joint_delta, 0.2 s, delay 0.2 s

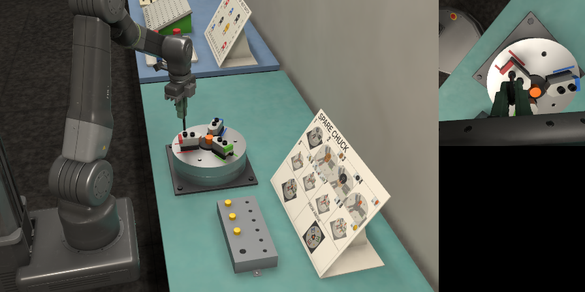R joints -57 31 91 0 57 -80, 363 354 223, 0 1 -100, 67 74 0, 8. Torso joints 509. Base. Camera 195 -969 1051, 17 79 -59, 98 -22 0

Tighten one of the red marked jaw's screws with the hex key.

R501512508500480542492 B500500500
